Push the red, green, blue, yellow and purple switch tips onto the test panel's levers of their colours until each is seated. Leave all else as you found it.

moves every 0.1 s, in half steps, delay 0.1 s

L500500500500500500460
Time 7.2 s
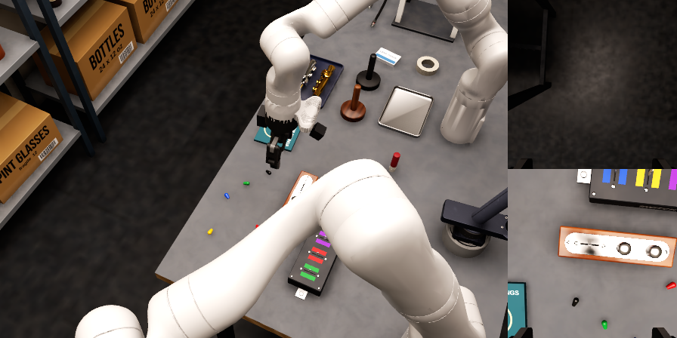C555 R510742433500600500465500406085e572624463 L457722290500600500465500406085e526615318

R503500500498504496500 L503502507502506501460
R504500501494512488500 L506506516504518501460
R508500503491520481500 L509510526506528502460
R509498501489524478500 L510514531506534502460
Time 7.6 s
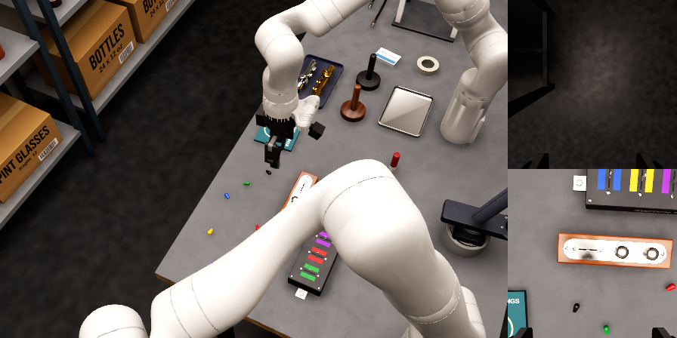C555 R511742433506600497459499409085e570625464 L458723292500600502457502410056e527615317

R510498500487526476500 L512514535508536503478
R510500502487528476500 L513514534508536503500
R510498500486528475500 L511512532508536506500
R510496500486526475500 L510514534508536506500
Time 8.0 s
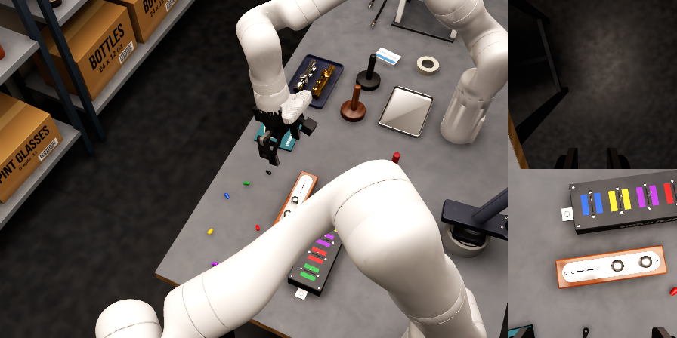C555 R513742433521597485441500419085e564629468 L461726300499600508433505425023e530614316

R510498500487526476500 L513514534507536505500
R510498500487526476500 L512514535508536506500
R510500500486526475500 L513514534507536507500
R509498501486528475500 L513514534507536507500
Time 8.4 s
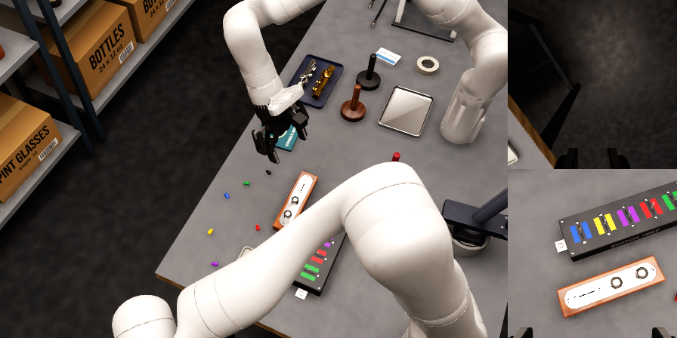C555 R515741433533589470427505432085e558635474 L463729307498599514415506447023e532613314

R510498502487528476500 L512512535507536507500
R509496501487526476500 L511514532507534507500
R509498501486526475500 L512514535508536510500
R510498500486526475500 L511514532508536510500
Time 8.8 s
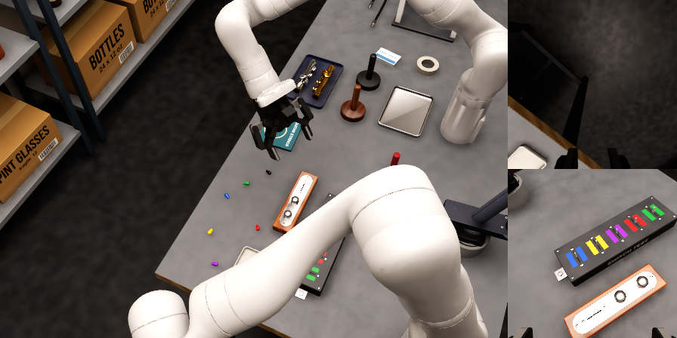C555 R517740433541579454416514448085e553640482 L466732315497598520404502473023e534612313

R510498500487526476500 L512512535508534510500
R508496499487526476500e490518528 L513514534508534510500
R509496501487528476500 L511512532506534512500
R509498501486528475500 L512514535506536512500
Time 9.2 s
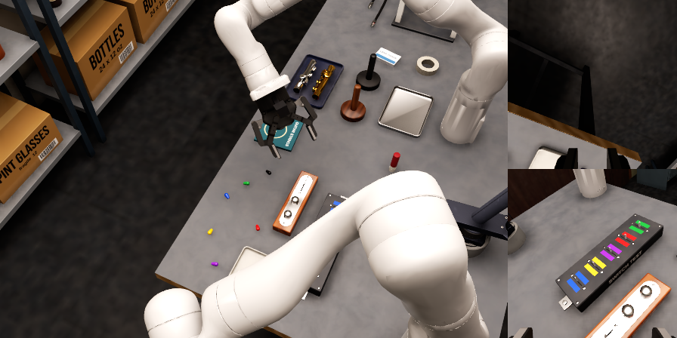C555 R519739433543566439410525464085e551644489 L469735323495596527400495500023e535612311

R507496500486526475500 L513514534506536512500
R509498501487526476500 L511514532506534512500
R509496501487526476500 L512514535505534513500
R509498501487526476500 L513514534507534515500e504502481
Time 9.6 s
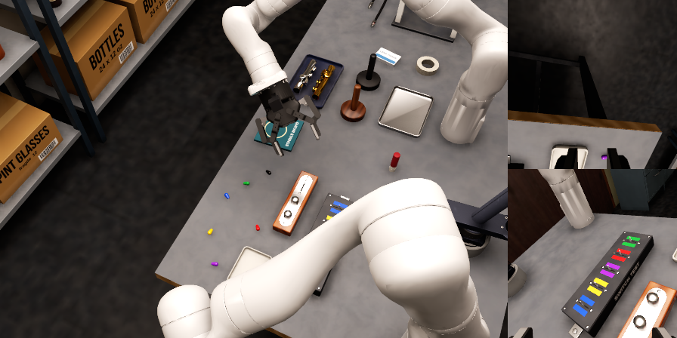C555 R521739433540552424410539480085e550647497 L471738330494595532405485527023e536612309

R507496500487526476500 L513512534507534515500e503502478
R506496502486528478500 L511512532506532516500
R508496503487528476500 L510514534506532516500
R506496502487528476500 L511516532506532516500
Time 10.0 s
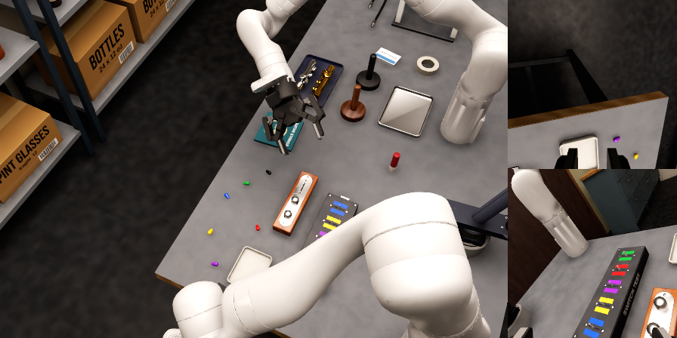C555 R523738433531537412416554493085e550649504 L474741338493592538417473550023e536612305

R506496502486526478500 L513514534506534516500
R509498501487526476500 L513512534506534516500
R507496500487526476500e506506526 L513512534506532516500
R506496502487528476500e507506525 L510514534505532518500
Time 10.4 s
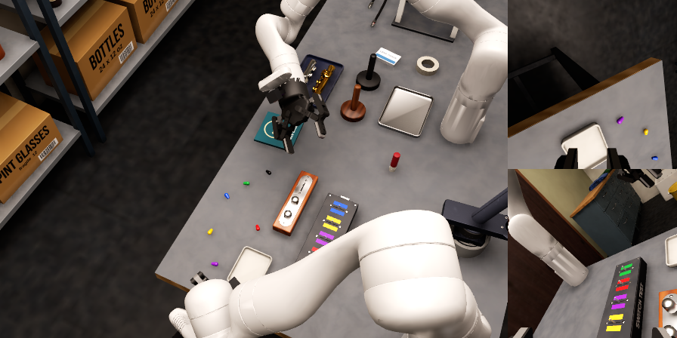C555 R525737433518524404427568503085e552651512 L477744346492590544437462567023e534614301

R507496505487528476500 L513514534506532519500
R508498503487526476500 L511514532506530519500
R506498502487526476500 L513514534506530519500
R506496502487528476500 L512512535505532521500
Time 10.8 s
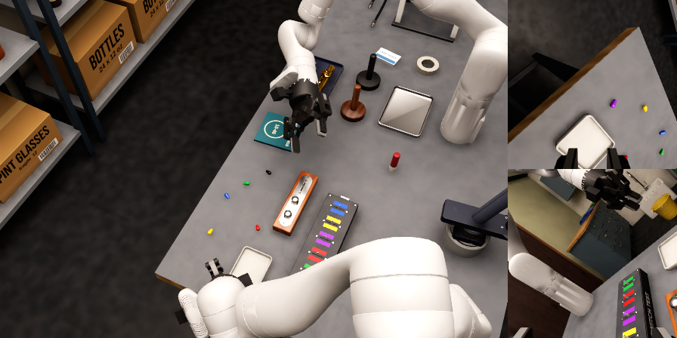C555 R526736434501512401442581510085e554653518 L479748353491587549461451578023e532616296

R508496503489528478500 L511514532505530521500
R508498503489526478500 L511514532505530521500
R505498503488524479500 L511514532505530521500
R506498502490520483500 L512514535504530522500
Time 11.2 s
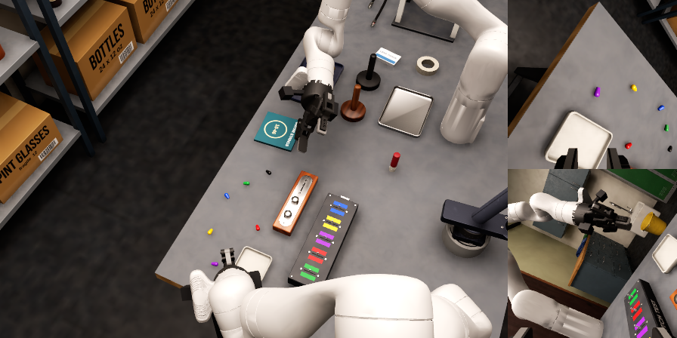C555 R527736434482505402460591512085e556655524 L482751361490583554489445583023e528621289

R504498501495512489500 L513514534504530522500
R502498501498504496500 L513512534506530523500
L511514532506528523500
L511514532504528522500
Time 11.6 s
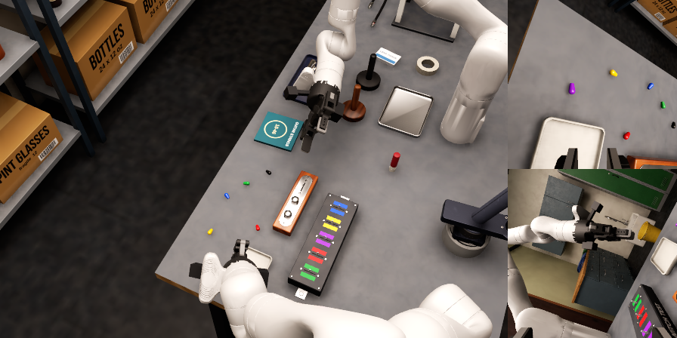C555 R528735435475503403467594511085e557656527 L484754368489580559519443580023e522628281

L512514535504528522500
L512512535504528525500
L515514535504528525500
L511514532504526525500
